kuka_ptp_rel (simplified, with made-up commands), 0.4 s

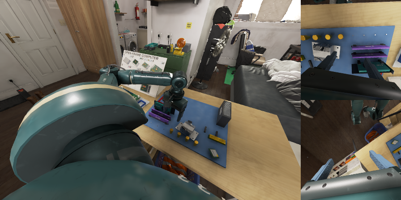R joints 114 67 -81 123 -65 109 -119, 328 -268 295, 1 1 -100, 0 100 1, 110. L joints 59 72 -62 120 81 -93 56, 373 318 86, -1 1 -100, -17 99 1, 84. Torso joints 378. Base. Head 57 40. Camera 75 71 496, 42 64 -64, 84 -54 0

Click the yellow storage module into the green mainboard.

L: PTP_REL {A1 4.05, A2 -19.90, A3 -1.50, A4 -9.71, A5 -4.62, A6 -6.49, A7 14.78}
